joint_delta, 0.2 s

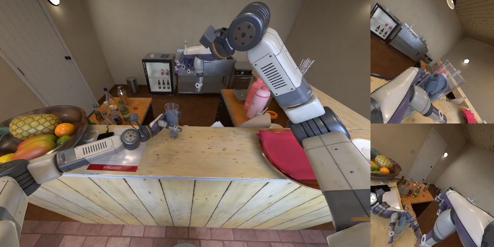R joints 84 23 -46 99 70 -80 25, 562 13 1407, 15 28 -95, 68 66 30, 72, tips 15 -12 123, 15 106 123, 6 44 75, -10 40 66, -21 39 60. L joints 56 52 -76 109 134 8 20, 575 47 1201, 9 -99 -7, -100 -9 0, 96, tips 15 12 123, 21 -106 124, 4 -106 125, -13 -107 121, -27 -101 104. Torso joints 865. Base. Head 2 42. Camera 134 3 1583, 74 3 -67, 3 -100 0

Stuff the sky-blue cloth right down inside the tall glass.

R498527518521523486495499t500501500i500500501m500500499r500500500l500500500 Lt500500500i500500500m500500500r500500501l499497498 B500500500
